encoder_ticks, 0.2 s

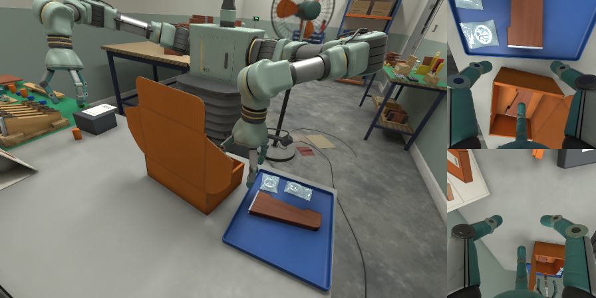R joints 111 47 -108 92 -101 87 52, 568 -258 199, 18 18 -97, -81 59 -4, 73, tips 0 -45 147, 38 22 147, -38 22 147. L joints 112 55 -119 106 -108 91 56, 470 325 118, 0 0 -100, 80 60 0, 108, tips 0 62 147, 54 -31 147, -54 -31 147. Torso joints 258. Base. Camera 917 475 476, -75 -37 -55, -49 87 8
3314,2586,824,3092,904,3037,2645,73,0,-45,147,38,22,147,-38,22,147,3322,2679,696,3257,820,3085,2690,108,0,62,147,54,-31,147,-54,-31,147,258,0,0,2048

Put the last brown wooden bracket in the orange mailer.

3313,2586,824,3092,903,3036,2646,74,0,-45,147,39,23,147,-38,23,147,3334,2718,680,3223,810,3100,2737,107,0,62,147,53,-31,147,-53,-30,146,259,0,0,2048
